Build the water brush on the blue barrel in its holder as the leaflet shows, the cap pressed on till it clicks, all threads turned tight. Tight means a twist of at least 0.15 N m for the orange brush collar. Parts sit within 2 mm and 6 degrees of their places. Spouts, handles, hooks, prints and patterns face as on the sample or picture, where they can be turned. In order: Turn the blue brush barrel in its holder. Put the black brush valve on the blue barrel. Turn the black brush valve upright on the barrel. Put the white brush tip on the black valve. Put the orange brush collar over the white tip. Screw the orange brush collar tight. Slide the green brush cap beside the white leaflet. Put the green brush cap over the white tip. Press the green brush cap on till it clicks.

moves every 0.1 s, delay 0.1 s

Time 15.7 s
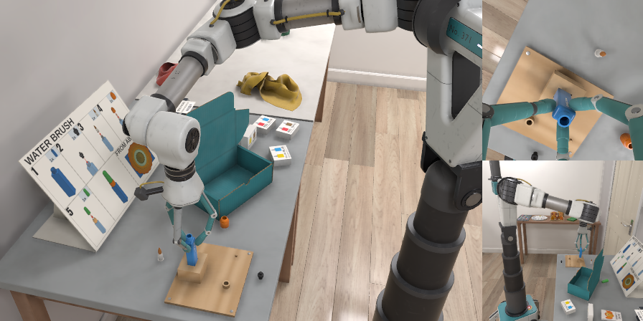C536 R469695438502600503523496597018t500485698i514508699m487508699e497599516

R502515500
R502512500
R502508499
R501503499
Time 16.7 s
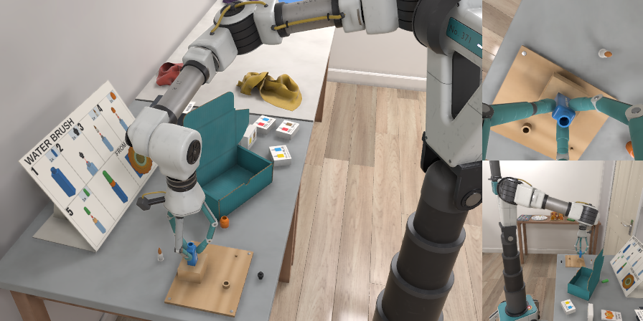C536 R469701438502600503523496597018t500485698i514508699m487508699e497602515

R501495499
R502489499
R503483500500499500500
R507478499500496500500i499500500
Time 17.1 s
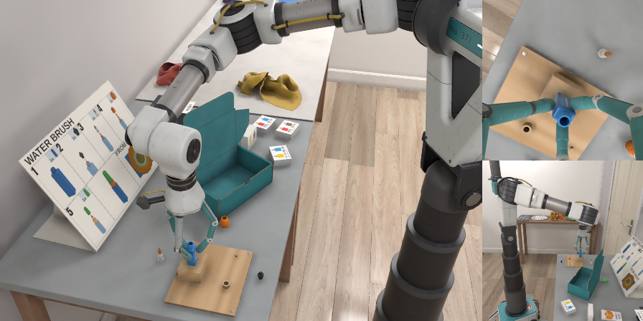C536 R469699438502600503523496597021t500483698i515508699m485508699e497600516

R514476499500493500500m501500500
R524479498499488500500i498500500
R535485497499483500500i498500499
R546493496499479500500i493499498
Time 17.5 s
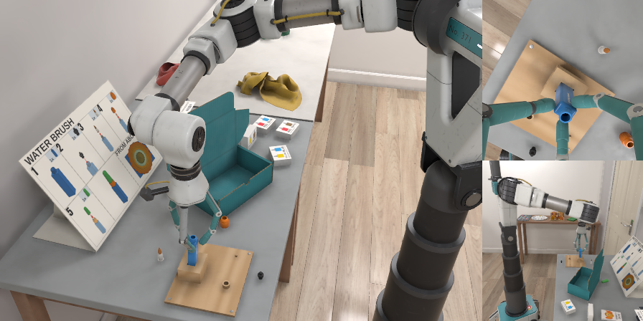C536 R473692438501600503514497599026t500483698i523510701m486508699e497597519

R554502496499476500500t500501500i484498496
R559509495499475499500i472493494
R562517494500474498500t500501500i457487492e502507502
R564525494500474497500i440480489
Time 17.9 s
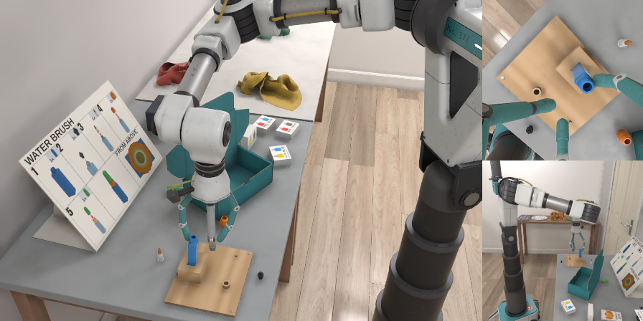C536 R485692437498600501489498599054t500484698i564522702m486508699e498597521

R564532494500473496500i421471487
R562539494500474495500i403460484
R557540494499476494500i394455490
R549538495499480493500i386445497
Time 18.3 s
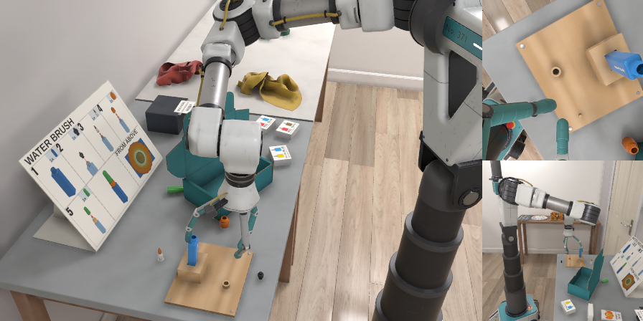C536 R496700436494600501462496593086t500485698i599561684m486508699e498601519

R544534496500484492500i381435501
R539529497500489492500i383428507
Ri382420512
R532521496500495489500i381412515
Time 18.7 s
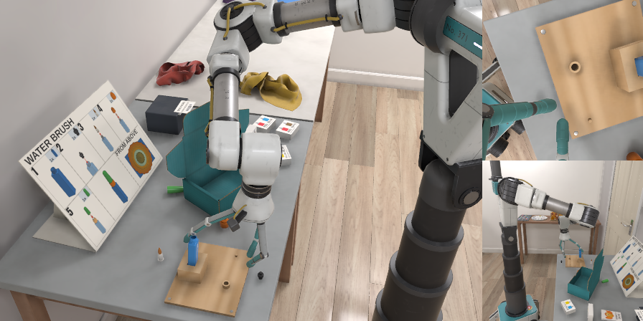C536 R500705436490599500450495587101t500485698i606590673m486508699e498603518

Ri381407516
R531518496i383405516
Ri384402517
Ri385401518
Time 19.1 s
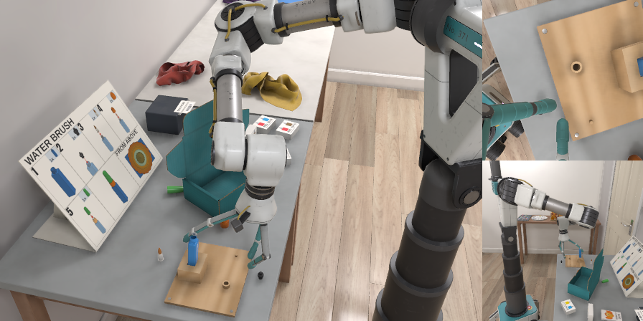C536 R500706436488599499451495587103t500485698i610589672m486508699e499603518

Ri386400518
Ri388398518
Ri388396518
Ri389394518
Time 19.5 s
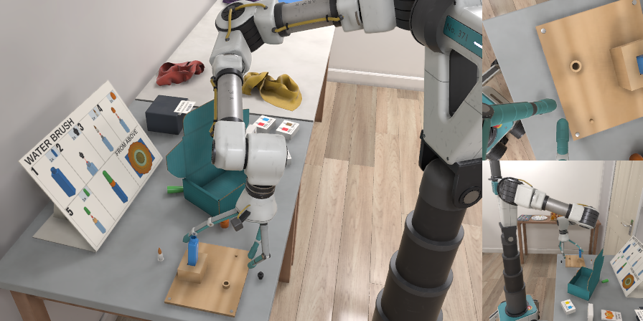C536 R500706436488599498452496588103t500485698i613586672m486508699e499603518

Ri390392518
Ri391391517
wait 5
Ri383387512
Ri383392515
Ri383386512
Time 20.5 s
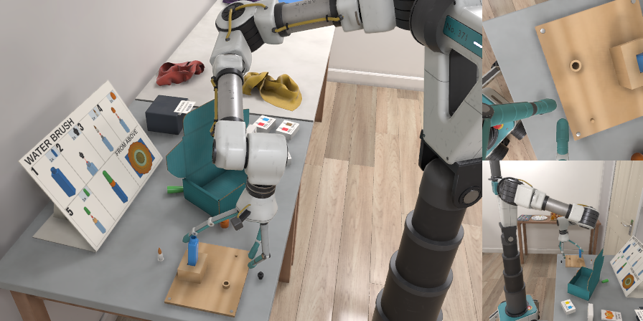C536 R501706436488599498453496588104t500485698i615584671m486508699e499603519

Ri383392515
Ri383386512
Ri386391514
Ri381387512
Ri389392518
Ri383386512
Ri390392518
Ri388393518
Ri389391517
Ri389392518
Ri382393515
Ri382387512
Ri390392518
Ri388393518
Ri382386512
Ri381388512
Ri389392518
Ri382393515
Ri382387512
Ri389392518
R532517494i388393518
R537517495503490486500i382386512
R548517496503489486500i380388512
R560516497503488485500i387391520
R572516497504486485500i374390519
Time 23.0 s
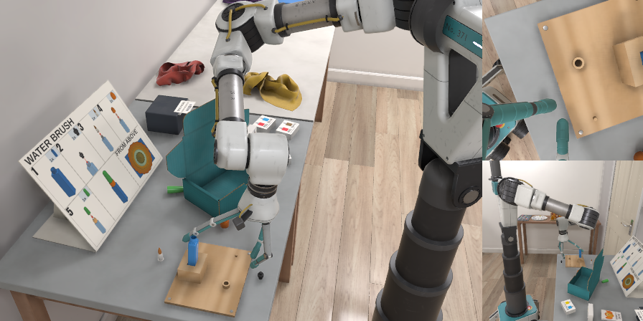C536 R503706437490599498452497588111t500485698i626588663m486508699e499604519

R578515498504485486500i372387528
R572516498504485486500i371387529
R537505502503491492500t500498501i485500496m499501500
R523503505t500498501i507522507m498501500
